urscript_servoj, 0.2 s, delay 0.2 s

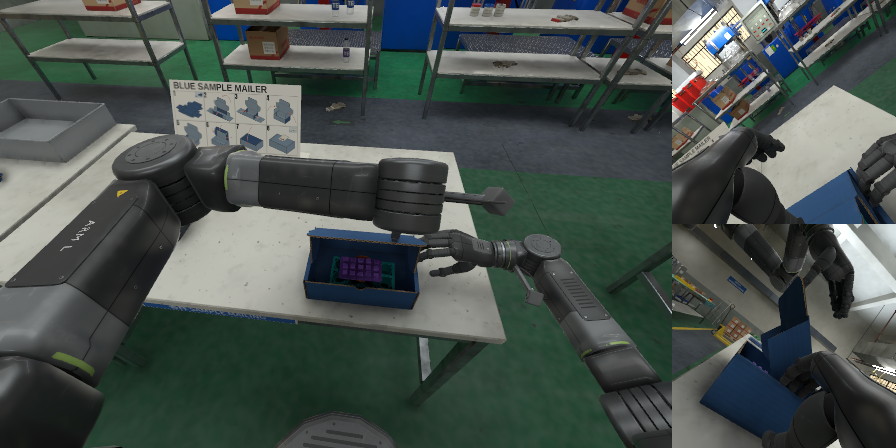R joints 33 33 -30 65 125 -79 -94, 470 -151 863, 3 71 -70, 1 70 72, 57, tips 15 12 124, 21 84 125, 4 83 125, -12 81 122, -28 85 110. L joints 87 10 -82 112 36 -104 91, 456 -52 1053, 26 0 -96, -96 0 -26, 95, tips 15 8 124, 21 -102 125, 4 -102 125, -13 -103 122, -28 -102 104. Torso joints 314. Base. Head 7 46. Camera 83 9 1405, 67 9 -74, 12 -99 0
servoj([0.5829, 0.5797, -0.5186, 1.1411, 2.1886, -1.3820, -1.6448]) # right
rq_move(104) # right
set_thumb([0.015, 0.012, 0.124]) # right
set_index([0.021, 0.084, 0.125]) # right
set_middle([0.004, 0.083, 0.125]) # right
set_ring([-0.012, 0.081, 0.122]) # right
set_little([-0.028, 0.085, 0.110]) # right
servoj([1.5204, 0.1784, -1.4384, 1.9503, 0.6210, -1.8076, 1.5837]) # left
rq_move(3) # left
set_thumb([0.015, 0.008, 0.124]) # left
set_index([0.021, -0.102, 0.125]) # left
set_middle([0.004, -0.102, 0.125]) # left
set_ring([-0.013, -0.103, 0.122]) # left
set_little([-0.028, -0.102, 0.104]) # left
set_torso([0.314])
set_base([0.000, 0.000, 0.0000])
set_head([0.1253, 0.8055])

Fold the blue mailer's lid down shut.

servoj([0.5811, 0.5804, -0.5300, 1.1315, 2.1679, -1.3758, -1.6445]) # right
rq_move(144) # right
set_index([0.021, 0.070, 0.124]) # right
set_middle([0.004, 0.072, 0.124]) # right
set_ring([-0.012, 0.083, 0.122]) # right
set_little([-0.028, 0.084, 0.110]) # right
servoj([1.4483, 0.1611, -1.5722, 2.0640, 0.5416, -1.8580, 1.7430]) # left
rq_move(1) # left
set_thumb([0.015, 0.011, 0.123]) # left
set_ring([-0.013, -0.102, 0.122]) # left
set_base([0.000, 0.000, -0.0001])
